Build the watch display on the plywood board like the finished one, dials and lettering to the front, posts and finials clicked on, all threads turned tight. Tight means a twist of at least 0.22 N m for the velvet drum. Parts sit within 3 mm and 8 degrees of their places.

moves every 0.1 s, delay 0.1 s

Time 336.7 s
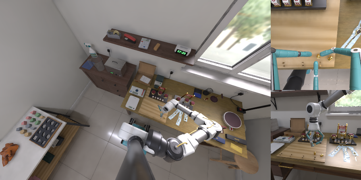C564 R580799309500600500560500420030t500479668i518511668m481511668e633677258

R498522483
R498511493
hold
hold
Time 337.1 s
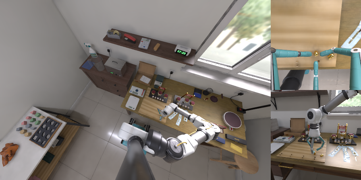C564 R580807303500600500560500420030t500479668i518511668m481511668e633681255

hold
R500505500
R500511500
R500515499
R499514499
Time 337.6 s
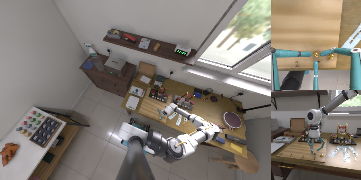C564 R580808304500600500560500420030t500479668i518511668m481511668e632682255

R499510499
hold
hold
hold
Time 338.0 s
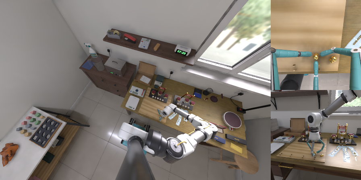C564 R580812303500600500560500420030t500479668i518511668m481511668e631684256

hold
Rt500505500i495497500m505497500
hold
Rt500505500
Rt500505500i495497500m505497500
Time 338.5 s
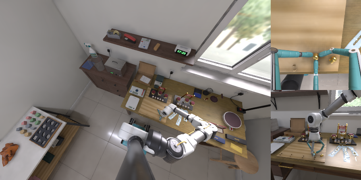C564 R580812303500600500560500420020t500483668i514508668m486508668e631685256

Rt500505500m505497500
Rt500505500i495497500
Rt500502498i497498498m502499498
Rt500505496i494496495m506496495
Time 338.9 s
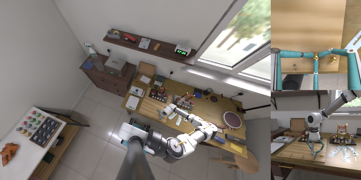C564 R580812303500600500560500420014t500487669i512507669m488507669e631685256

Rt500508494i490494493m510494493
hold
Rt500507496m509495495
hold
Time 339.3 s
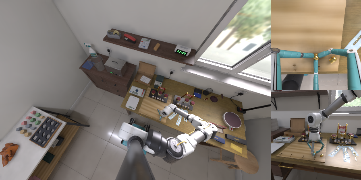C564 R580812303500600500560500420013t500488666i511506667m489507667e631685256

hold
hold
R499493502
R498487507
R498479522
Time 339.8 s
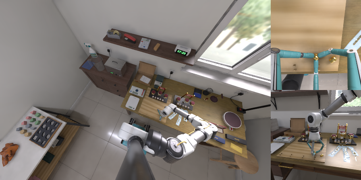C564 R580812304500600500560500420013t500488666i511506667m489507667e631684256

R497474537
R496470551e494489528
R496467557
R495465560
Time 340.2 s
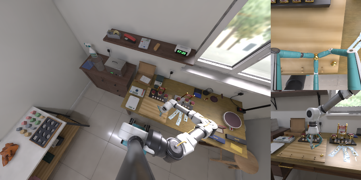C564 R579803316500600500560500420013t500488666i511506667m489507667e630682261

R495464560
R495464560
R495465560
R496465560
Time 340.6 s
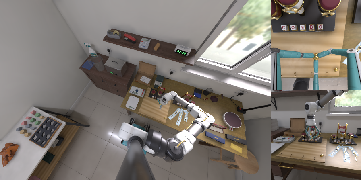C564 R578791337500600500560500420013t500488666i511506667m489507667e626678273

R496465560
R496465560
R495465560
R495465560
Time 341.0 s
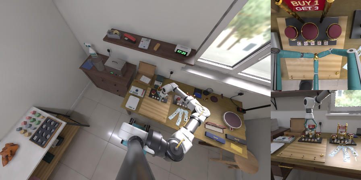C564 R578780357500600500560500420013t500488666i511506667m489507667e620675285

R495464560
R495464559
R495466558
R496474549
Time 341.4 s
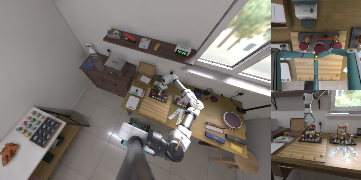C564 R577768378500600499560500420013t500488666i511506667m489507667e610671297

R496483537
R498491522
hold
hold
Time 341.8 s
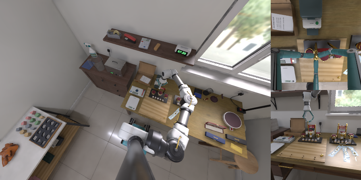C564 R576763390500600499560500420013t500488666i511506667m489507667e600669306

Rt500506497i490496494m508494495
R498498499
hold
hold
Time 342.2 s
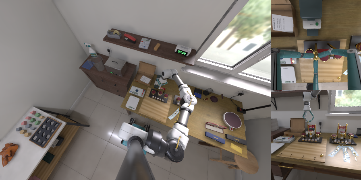C564 R576763390500600500560500420013t500488666i511507667m489506667e599669306

R499499499
R499501499
R499504499499500500500
R499505499
R498505499
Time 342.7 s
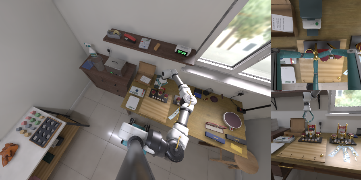C564 R576764390500600499560499420013t500488666i511507666m489506667e599669306

R499505499
R499505499
R499505499
R498506499
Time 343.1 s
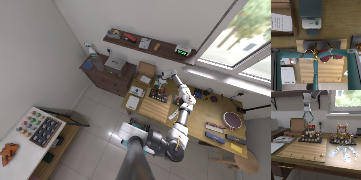C564 R576766390500600499560499420013t500488666i511507666m489506667e598671307

hold
R499502499
R499500499i491495495m509495495
hold
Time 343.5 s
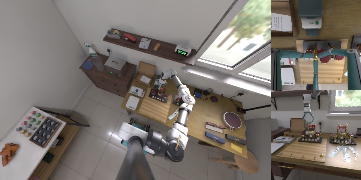C564 R576768390500600499560499420013t500488666i510507666m489506667e597672307

hold
R499501499t500508496i490494494m511494494
R499504499t500510494i487492492m514492491
R499506499t500511494i486492492
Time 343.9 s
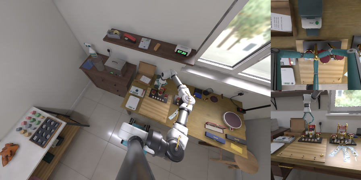C564 R576768390500600499560499420012t500488666i511507666m489506667e597672307

R498507499
Rt500510495
hold
R499505498m513492493
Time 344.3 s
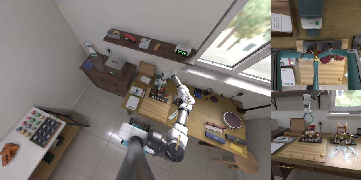C564 R577769391500600499559500420012t500488665i510507665m489506665e597672308

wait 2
R499503498t500508497i489493495m511493495
R499500498t500507498i490494496m510494496
R499498498t500506497i491494496m509495496
R498497498t500506497i492495496m508495496
R498497498t500506497
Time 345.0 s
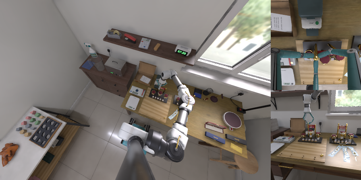C564 R577768391500600499559499420012t500488666i511507666m489506666e597672307

Ri492496496m507496496
Rt500505497
hold
Rt500505498m507496497
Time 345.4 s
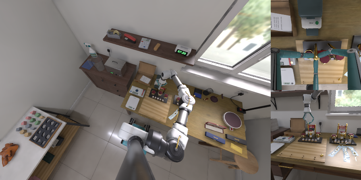C564 R576768390500600499559499420013t500487666i511506666m489506666e597672307

Ri493496497
Rt500503499i496498499m503498499
Rt500500499i499500500m500500499
Rt500499500i500500499m499500500
Rt500498499i501501499m499501499
Ri501501499m498501499
Rt500497500i502501500
Rt500494501i506503500m495503501
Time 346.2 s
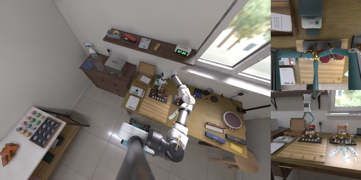C564 R576768390500600499560499420018t500484666i513508667m487507666e597672307

Rt500495501m495503501
Ri503502500
hold
hold
hold
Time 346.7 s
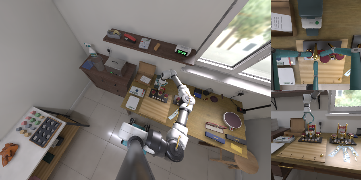C564 R576768390500600499560499420029t500479667i518510667m482510667e597672307

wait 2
R499490499
R499481498
R498472490
R496469480
R496470475e525482485
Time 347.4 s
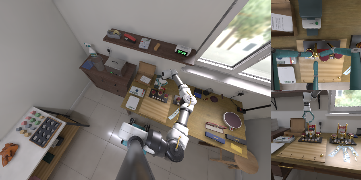C564 R576763389500600499560499420029t500479667i518510667m482510667e600669306

R497475476e521484487
R497483484
hold
R498497497
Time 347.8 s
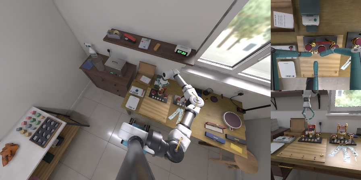C564 R575755382500600500559500420029t500479667i518511667m482510667e607664301

hold
hold
Rt500496504i503502504m497502504
Rt500480519i516509519m484509519
Rt500454531i539522531m461523531
